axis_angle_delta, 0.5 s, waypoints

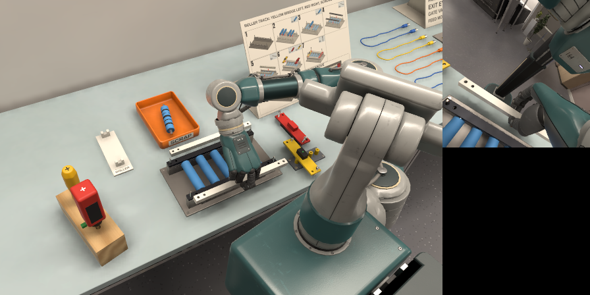R 336 -135 93, 1 1 -100, -99 13 -1, 11, tips 15 32 124, 23 58 126, 6 59 125, -10 40 58, -21 40 53. Base. Camera -61 294 865, 50 -43 -75, -61 -79 6

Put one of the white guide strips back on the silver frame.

position: 3.9 -0.5 0.4; rotation: 0.95 0.03 -0.31 1.8; gripper: 0.0; thumb: 0.2 1.7 -0.5; index: -0.2 -1.0 -0.3; middle: 0.0 -0.8 -0.3; ring: 0.0 0.2 -0.2; little: 0.0 0.2 -0.2
base: 0.0 0.0 0.0
